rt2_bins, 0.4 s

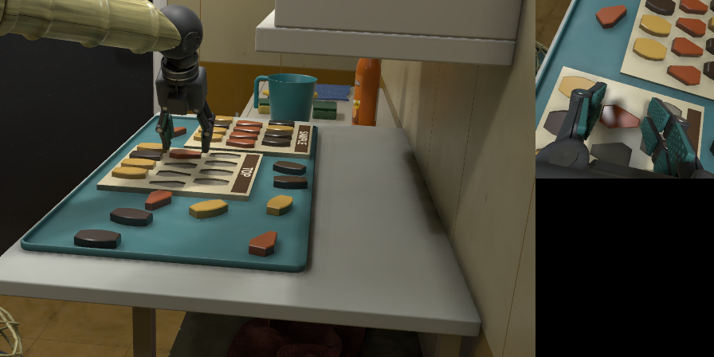R 693 17 51, -7 45 -89, 99 14 -1, 61. Camera 1108 -1146 390, -20 93 -32, 97 23 5

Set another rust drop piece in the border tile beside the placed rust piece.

0 133 100 143 128 128 121 148
